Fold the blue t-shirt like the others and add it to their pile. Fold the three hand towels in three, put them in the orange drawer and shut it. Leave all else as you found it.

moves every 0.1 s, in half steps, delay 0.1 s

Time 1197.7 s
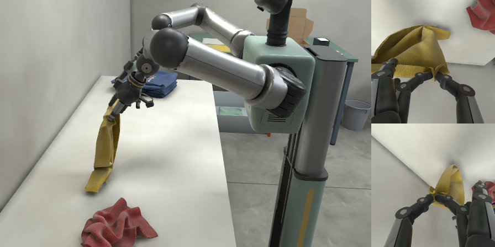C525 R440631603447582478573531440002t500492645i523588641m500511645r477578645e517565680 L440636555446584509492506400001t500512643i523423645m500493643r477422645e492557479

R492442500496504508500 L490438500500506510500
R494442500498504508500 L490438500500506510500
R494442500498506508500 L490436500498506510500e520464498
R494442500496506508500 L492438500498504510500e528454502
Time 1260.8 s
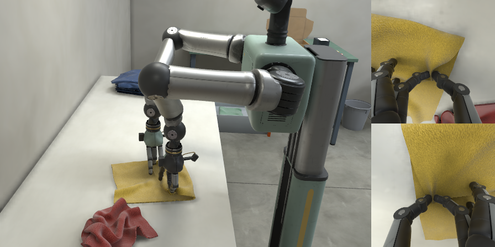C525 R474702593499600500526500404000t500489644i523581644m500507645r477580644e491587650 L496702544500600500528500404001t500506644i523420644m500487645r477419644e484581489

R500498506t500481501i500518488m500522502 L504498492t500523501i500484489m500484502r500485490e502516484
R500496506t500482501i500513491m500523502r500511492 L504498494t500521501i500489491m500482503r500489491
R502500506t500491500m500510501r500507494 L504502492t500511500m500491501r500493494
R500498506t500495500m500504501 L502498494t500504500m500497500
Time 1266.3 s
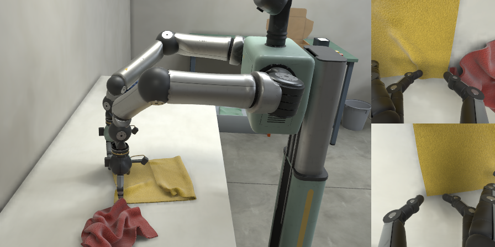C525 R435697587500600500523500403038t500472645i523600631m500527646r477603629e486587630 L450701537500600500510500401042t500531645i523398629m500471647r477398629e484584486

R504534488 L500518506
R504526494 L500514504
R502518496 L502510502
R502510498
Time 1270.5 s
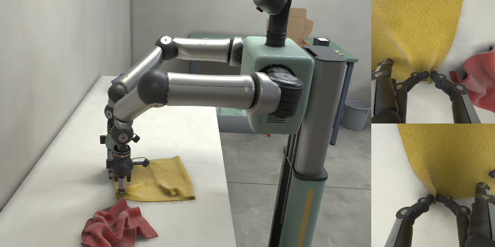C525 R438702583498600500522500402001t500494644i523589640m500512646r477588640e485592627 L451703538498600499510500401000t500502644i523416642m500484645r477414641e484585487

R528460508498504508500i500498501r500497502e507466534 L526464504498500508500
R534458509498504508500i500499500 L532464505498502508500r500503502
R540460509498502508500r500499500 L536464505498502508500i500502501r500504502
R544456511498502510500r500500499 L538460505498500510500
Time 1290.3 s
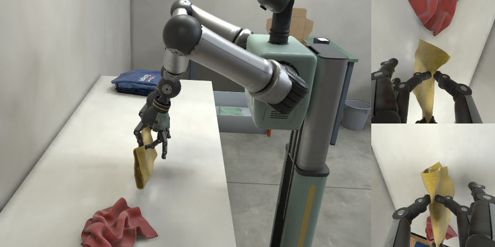C525 R472660591466594501594534499004t500488644i523577645m500510643r477587642e501559655 L471660550466594501406466501002t500509644i523423645m500490644r477422645e501550488

B485469500
B483466500
B481462500
B480458499
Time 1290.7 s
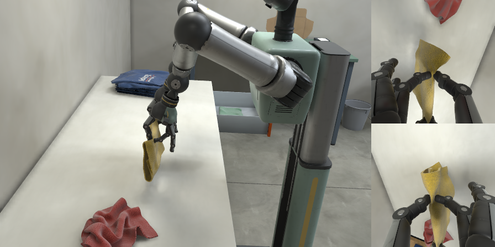C525 R478660603466594501594534499004t500488644i523577645m500510643r477587642e506559665 L478660562466594501406466501002t500509644i523423645m500490644r477422645e507550499

B479456499
B477454499
B475450500
B474447500
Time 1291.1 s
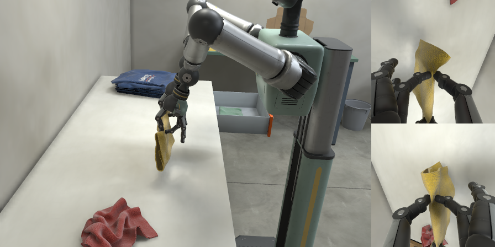C525 R488660623466594501594534499004t500488644i523577645m500510643r477587642e516559684 L488660582466594501406466501002t500509644i523423645m500490644r477422645e516550518

B473445499
B472443499
B471440499
B470439500
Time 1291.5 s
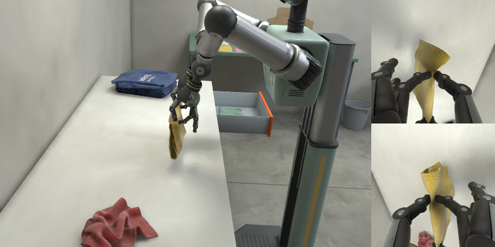C525 R501660647466594501594534498004t500488644i523577645m500510643r477587642e528559708 L500660606466594501406466501002t500509644i523423645m500490644r477422645e528550542

B469438499
B468436499
B468435499
B467433499
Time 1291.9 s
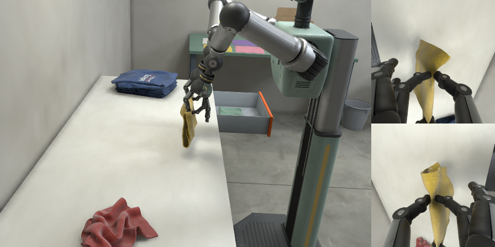C525 R515660675466594501594534498004t500488644i523577645m500510643r477587642e543559735 L514660633466594501406466502002t500509644i523423645m500490644r477422645e542550569

B467433499
B467433499
B467432500
B466431500
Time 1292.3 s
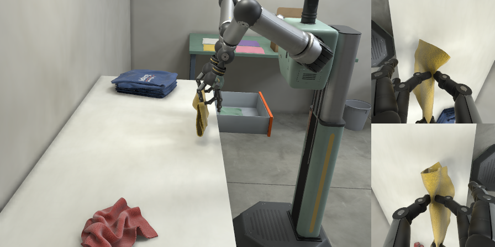C525 R530660704466594501594534498004t500488644i523577645m500510643r477587642e558559764 L529660663465594501406465502002t500509644i523423645m500490644r477422645e557550598

B466432499
B467432499
B467432499
B467434499
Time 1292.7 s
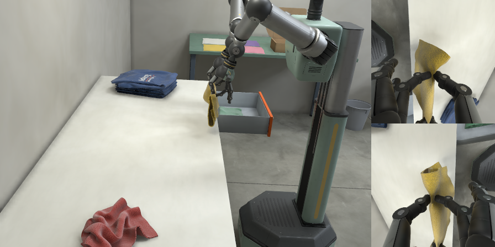C525 R545660733466594501594534498004t500488644i523577645m500510643r477587642e573559794 L545660692465594501406465502002t500509644i523423645m500490644r477422645e572550627

B467435499
B469436499
B469437499
B470439500
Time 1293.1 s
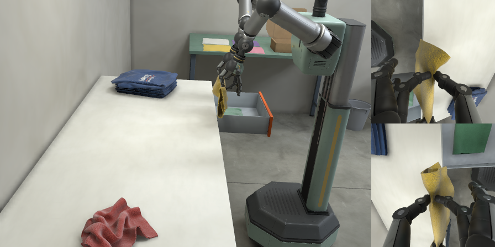C525 R560660761466594501594534498004t500488644i523577645m500510643r477587642e588559822 L559660720465594501406465502002t500509644i523423645m500490644r477422645e587550655

B471441500
B472443499
B473446499
L502498498 B475448499
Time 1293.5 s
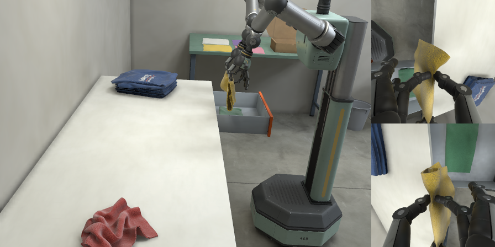C525 R574660787466594501594534497004t500488644i523577645m500510643r477587642e602559847 L573660746466594501406466503002t500509644i523423645m500490644r477422645e600550681

B476451500
B477453500
B479457499
B480460499
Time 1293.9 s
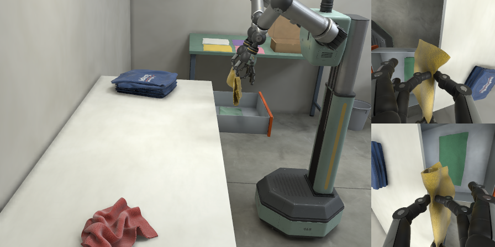C525 R585660808466594501594534497004t500488644i523577645m500510643r477587642e614559869 L584660767465594501406465503002t500509644i523423645m500490644r477422645e611550702

B482463500
B484467500
B485470499
B487473499
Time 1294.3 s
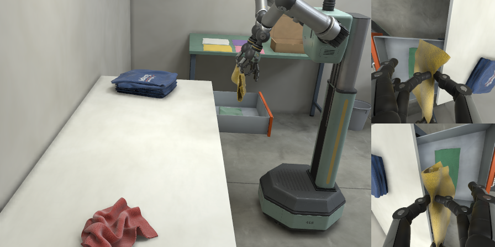C525 R593660823466594501594534497004t500488644i523577645m500510643r477587642e622559885 L592659782465594501406465503002t500509644i523423645m500490644r477422645e620550718

B489477500
B491481500
B492485500
B494488500
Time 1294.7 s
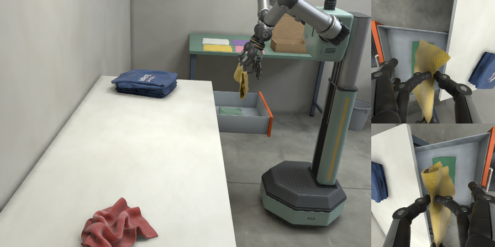C525 R598660833466594501594534497004t500488644i523577645m500510643r477587642e629559897 L597660792466594501406465503002t500509644i523423645m500490644r477422645e626550730

B496493500
B498496500
hold
hold
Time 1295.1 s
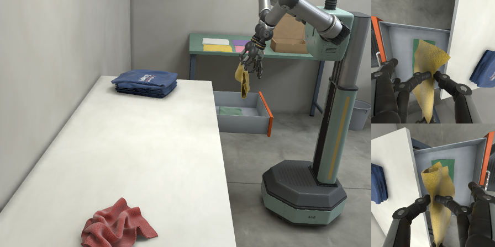C525 R599660835466594501594534497004t500488644i523577645m500510643r477587642e630559899 L598660794465594501406465503002t500509644i523423645m500490644r477422645e627550732

hold
hold
hold
hold
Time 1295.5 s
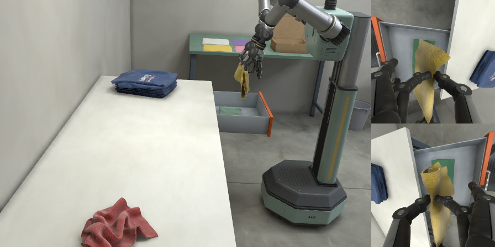C525 R599660835466594501594534497004t500488644i523577645m500510643r477587642e630559899 L598660794466594501406466503002t500509644i523423645m500490644r477422645e627550732

hold
hold
hold
hold
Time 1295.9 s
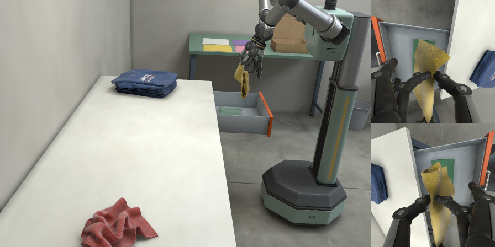C525 R599660835466594501594534497004t500488644i523577645m500510643r477587642e630559899 L598660794466594501406466503002t500509644i523423645m500490644r477422645e627550732

hold
hold
hold
hold
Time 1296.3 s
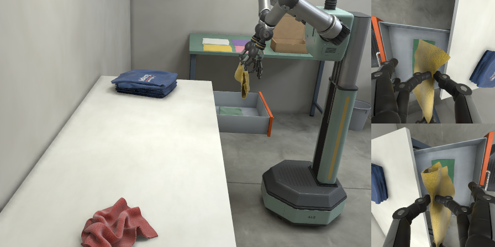C525 R599660835466594501594534497004t500488644i523577645m500510643r477587642e630559899 L598660794466594501406466503002t500509644i523423645m500490644r477422645e627550732

hold
hold
hold
R502504502 L502504500
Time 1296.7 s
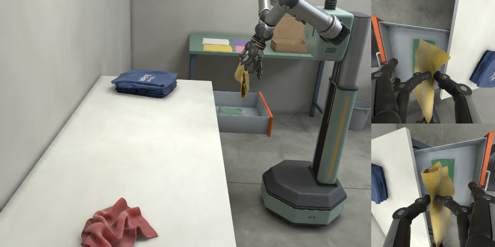C525 R599660835466594501594534497004t500488644i523577645m500510643r477587642e630559899 L598660794466594501406466503002t500509644i523423645m500490644r477422645e627550732

R502512502 L502512502
R504518502 L502518504
R504524504 L502524504
R504530506500500498500 L502530504500500498500
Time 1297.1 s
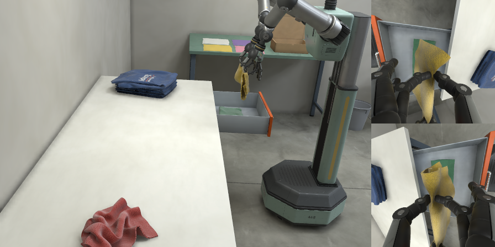C525 R599663836466594501594534497004t500488644i523577645m500510643r477587642e629561899 L598663795466594501406466503002t500509644i523423645m500490644r477422645e626551733

R504536506 L500536504
R504542506 L500542506
R504546506500502500500 L502546506500502500500
R504550506500502498500 L502550506500502498500
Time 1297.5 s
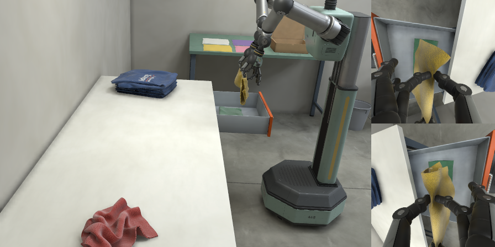C525 R600672837467594501594533497004t500488644i523577645m500510643r477587642e627566899 L598672796467594501406467503002t500509644i523423645m500490644r477422645e623557736

R504550504 L500550504e485534517
R504550504 L502552504e485534519
R504552504500500498500 L502550504500502498500
R504552502 L502550502
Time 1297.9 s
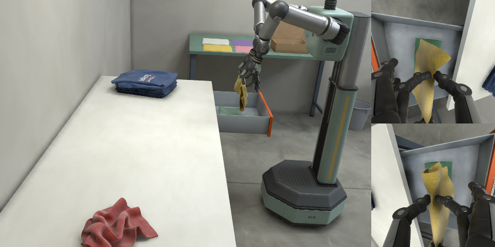C525 R600683838468595502595532496004t500488644i523577645m500510643r477587642e625574898 L598683797468595501405468504002t500509644i523423645m500490644r477422645e619565739

R502552502500502498500e494532490 L502552500500500496500e486556499
R502550500500502494500 L500552498500500494500e489560486
R500550500500500492500 L500552498500500492500e492556492
R500550500498500492500 L502550500500500492500
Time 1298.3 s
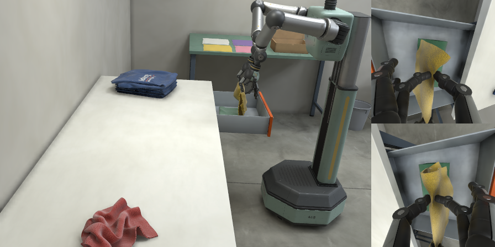C525 R600695838472596502596528496004t500488644i523577645m500510643r477587642e623581896 L598695797472596501404472504002t500509644i523423645m500490644r477422645e616576739

R502552500498500492500 L502550500500500492500e494554498
R502550502500500492500 L502550500500502492500e496560492
R502546500500500492500 L502546498500500492500e498550496
R502528500 L502528496
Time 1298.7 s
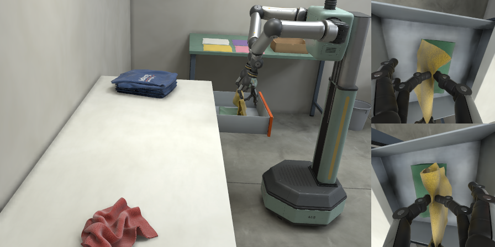C525 R600707838479598501598521496004t500488644i523577645m500510644r477587642e622591895 L598707797479598501402479504002t500509644i523423645m500490644r477422645e615589739

R502508500500500498500 L500508498
L502498500
hold
hold
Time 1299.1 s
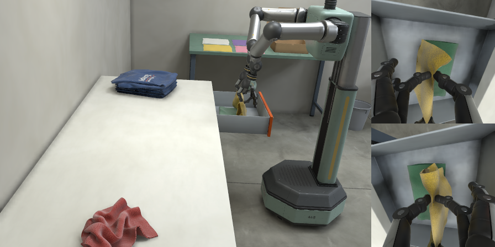C525 R600709838480598501598520496004t500488644i523577645m500510644r477587642e622591895 L598708797479598501402479504002t500509644i523423645m500490644r477422645e615590739

hold
hold
hold
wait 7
R492518502500500496500 L492518500500502494500
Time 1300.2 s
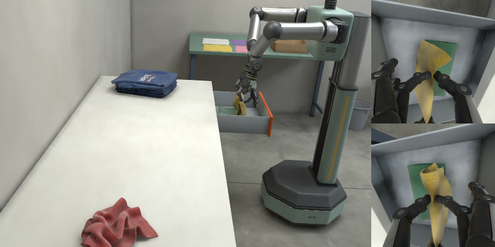C525 R600709838480598501598520496004t500488644i523577645m500510644r477587642e622591895 L598708797479598501402479504002t500509644i523423645m500490644r477422645e615590739

R480538503500500490500 L480538501500502490500
R472544501500500488500 L472546501500500488500e500544508
R468540501500500490500e499542486 L468542499500500490500e502552506
R466536501500500492500e502548488 L468538499500500490500
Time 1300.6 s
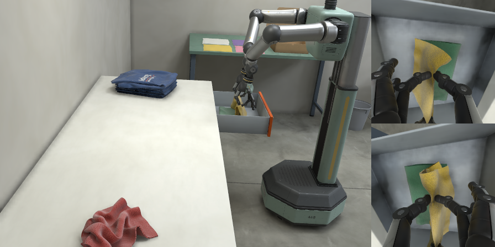C525 R596715838486599501599514496004t500488644i523577645m500510644r477587642e622596892 L594715798485599500401485505002t500509644i523423645m500490644r477422645e615596740

R466536503500502492500 L466536499500500492500
R466536503500502492500 L464536499500500492500
R466534501500500492500 L466534499500500492500
R468530501500500492500 L470532499500500492500
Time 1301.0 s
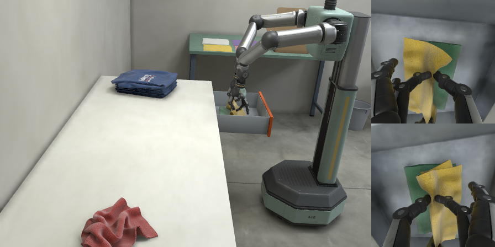C525 R589724838492600501600508495004t500489644i523577645m500510644r477587642e622605889 L586724798492600500400492505002t500509644i523423645m500489644r477422645e615604745

R474528501500500494500 L474528501500500494500
R478522503500500496500 L478522501500500494500
R484518503500500496500 L482518499
R488514500500500496500 L486514499500500498500
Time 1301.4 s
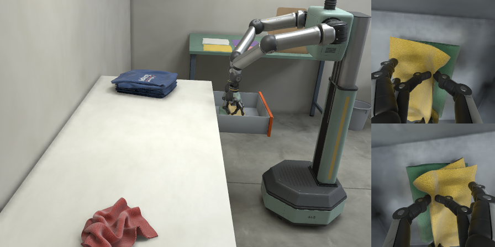C525 R582730839498600500600502496004t500489644i523577645m500510644r477587642e622610882 L580730798498600500400498505002t500509644i523423645m500489644r477422645e616609752

R492510500 L492508498500500498500
L498504500
hold
L502498500
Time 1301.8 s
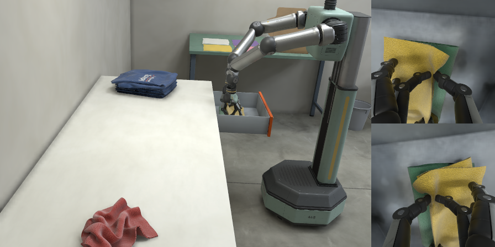C525 R580733839500600500600500496004t500489644i523577645m500511644r477587642e622612878 L578733798500600500400500504002t500509644i523423645m500489644r477422645e617612755

hold
R500498500r500503498 Lt500476486i500499500
R496500500t500515492i500507497m500477488r500504497 L496498498t500485491i500493497m500523488r500494496
R492500502t500498498i500517491m500498498r500508494 L492500498t500504498i500482491m500502498r500486492
R492500502t500485501i500519489m500513502r500514489 L492500498t500517500i500482489m500487502r500478486
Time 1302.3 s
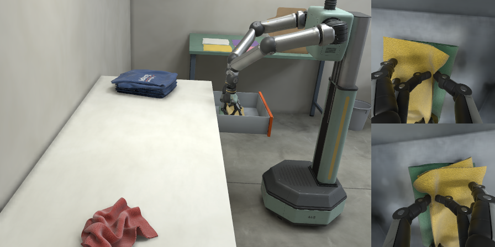C525 R580733839500600500600500496005t500489644i523578645m500511644r477587641e622613878 L577733798500600500400500504002t500509644i523421644m500489644r477421645e617612755

R492500502t500484501i500516489m500517503 L492500498t500519501i500485490m500483503
R490500502t500484501i500511491m500517503 L490500498t500519501m500482503r500488490
R490500500t500491500i500507494m500509501r500506495 L490500500t500509501i500494495m500491501
R492500500t500497500m500502500r500506495 L492500500t500503500m500498500r500497497
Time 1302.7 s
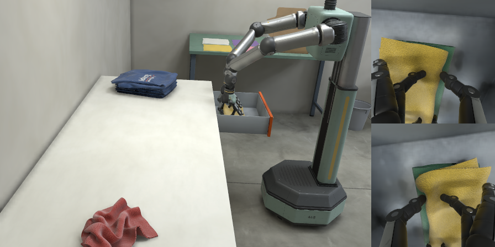C525 R577733839500600500600500496032t500475645i523598633m500525647r477597634e622613876 L575733798500600500400500505032t500525645i523404635m500475647r477400632e617613757

R492500500r500503498 L492500500
R492500500t500501500i500501499m500498500r500504496 L492500500i500496496m500502500
R492500500t500501500 L492500500e507520514
Rt500501500
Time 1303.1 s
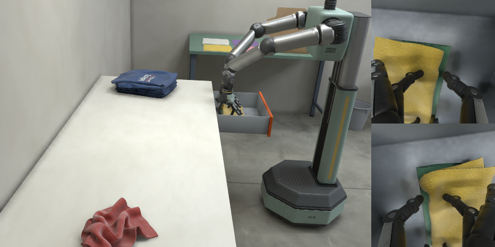C525 R575734839500600500600500496038t500471645i523602629m500527647r477600631e622614874 L572734798500600500400500505038t500528645i523402633m500473647r477397629e618614760

Li500498498
hold
R502498502 Li500498498
hold
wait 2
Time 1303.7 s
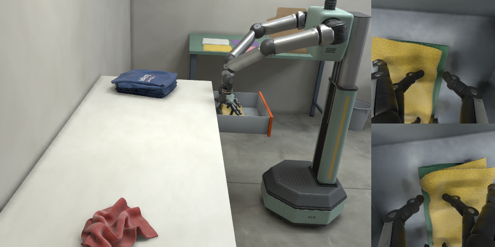C525 R574734840500600500600500496037t500472645i523602629m500526647r477602629e622615874 L571734798500600500400500505037t500528645i523405635m500474647r477397629e618616760

R504498502 Li500495496
hold
hold
R502498500 Li500496496
Li500497497
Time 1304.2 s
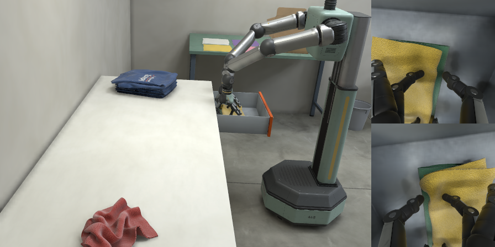C525 R574734840500600500600500496037t500472645i523602629m500526647r477602629e622615874 L571734798500600500400500505037t500528645i523401632m500474647r477397629e618616760

R504494500 L504494500i500497497
R508482500 L508484498
R514468501 L514468497
R520456501 L518454497
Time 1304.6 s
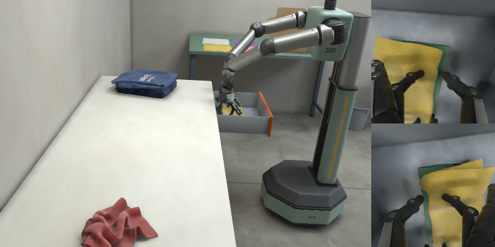C525 R575731840500600500600500496037t500472645i523602629m500526647r477602629e621612877 L572731798500600500400500505036t500528645i523401632m500474647r477397629e617613757

R522446503 L522444495
R522440505 L524440495
R522438507 L524438493i500496496
R522438507 L524438493
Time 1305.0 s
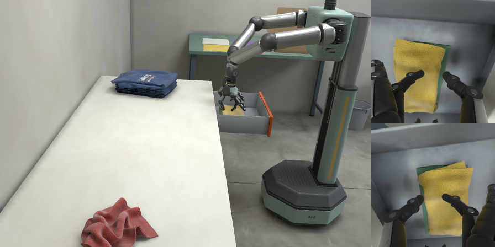C525 R579719841499600500600501496036t500472645i523602629m500526647r477602629e621603886 L577718797499600500400499505036t500528645i523401632m500474647r477397629e615604748

R522438509 L524438489
R520438509e505454528 L524438489
R522438511500500498500 L524440487
R522438511 L522438487
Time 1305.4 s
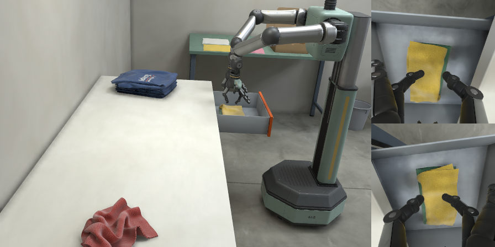C525 R584705843499600500600501496036t500472645i523602629m500526647r477602629e622593893 L581705795499600500400499505036t500528645i523401632m500474647r477397629e615595739

R520440511 L522440487
R520444511 L522444487
R518452509 L518452487
R512464508 L512464490
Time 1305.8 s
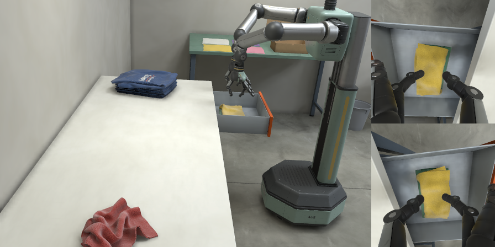C525 R588695845499600500600501496036t500472645i523602629m500526647r477602629e623587898 L585695792499600500400499505036t500528645i523401632m500474647r477397629e616589734

R508478504 L508478494
R504490502
hold
hold
